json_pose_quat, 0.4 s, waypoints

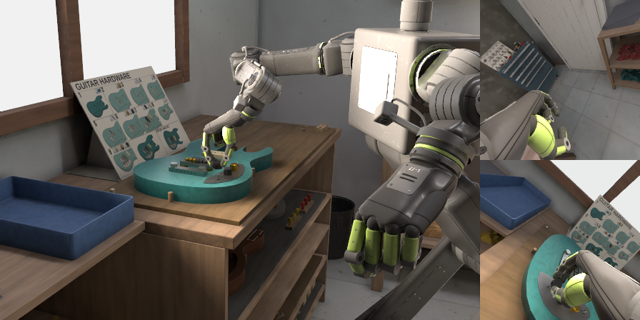R 423 -160 105, 3 -1 -100, 81 -58 3, 12, tips 15 33 124, 24 60 126, 5 60 125, -10 42 56, -22 41 51. L 363 579 185, 0 0 -100, -92 -39 0, 11, tips 17 -28 106, 17 -65 108, 7 -44 74, -10 -40 66, -21 -39 59. Base. Camera 652 1092 496, -21 -93 -29, -98 22 1
{"right": {"position": [0.423, -0.160, 0.105], "rotation": [0.013, 0.890, 0.456, 0.012], "gripper": 0.012, "thumb": [0.015, 0.033, 0.124], "index": [0.024, 0.060, 0.126], "middle": [0.005, 0.060, 0.125], "ring": [-0.010, 0.042, 0.056], "little": [-0.022, 0.041, 0.051]}, "left": {"position": [0.363, 0.579, 0.185], "rotation": [0.000, 0.833, -0.553, -0.001], "gripper": 0.011, "thumb": [0.017, -0.028, 0.106], "index": [0.017, -0.065, 0.108], "middle": [0.007, -0.044, 0.074], "ring": [-0.010, -0.040, 0.066], "little": [-0.021, -0.039, 0.059]}, "base": [0.000, 0.000, 0.000]}

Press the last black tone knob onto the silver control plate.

{"right": {"position": [0.423, -0.161, 0.098], "rotation": [0.011, 0.891, 0.453, 0.010], "gripper": 0.000, "thumb": [0.018, 0.055, 0.116], "index": [0.021, 0.048, 0.121], "middle": [0.006, 0.050, 0.121], "ring": [-0.010, 0.041, 0.056], "little": [-0.021, 0.041, 0.051]}, "left": {"position": [0.363, 0.578, 0.185], "little": [-0.022, -0.039, 0.059]}}
